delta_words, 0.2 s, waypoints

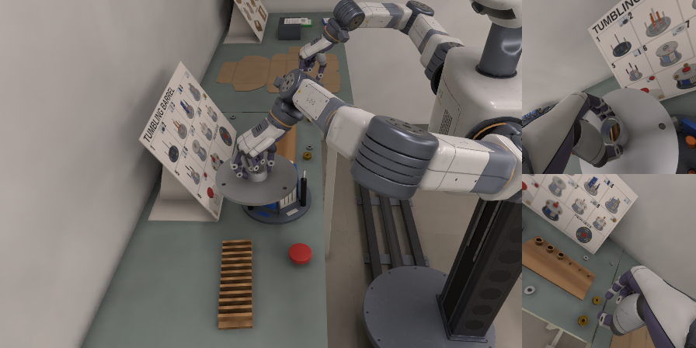R 130 597 1201, 0 100 0, -100 0 10, 13, tips 15 27 124, 15 66 126, 6 43 74, -10 40 66, -21 40 59. L -43 595 742, -1 100 0, 97 1 24, 43, tips 14 -17 124, 25 -75 125, 7 -74 125, -10 -42 56, -22 -41 51. Base. Camera 771, -3 63 77, 100 5 0

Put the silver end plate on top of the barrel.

R right 1 tipaway 0 open 1t500500500i500500500m500500499l500500500 L right 29 up 7 away 52 ccw 5 close 14t505458486i497522494m499521492r500500500l501501501 B500500500
